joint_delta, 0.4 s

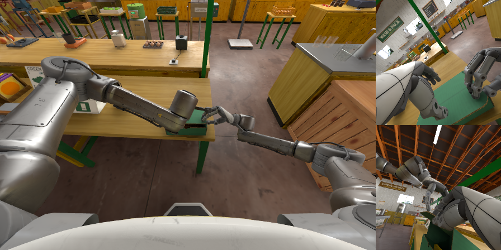R joints 36 50 -68 87 10 55 66, 551 -87 967, -15 92 -36, 34 39 86, 1, tips 17 42 135, 25 59 135, 7 59 135, -11 57 131. L joints 83 37 -96 126 29 -89 115, 585 -6 1004, 19 0 -98, -98 1 -19, 69, tips 12 -8 134, 25 -93 136, 6 -94 135, -12 -94 131. Torso joints 770. Base. Head 0 52. Camera 131 -1 1462, 62 0 -79, 0 -100 0

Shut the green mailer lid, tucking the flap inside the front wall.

R501501500500500499501499t500500499i500500499m500499499r500499500 L504501498500501502502499t500500500i500500500 T501 B500500500 E500500
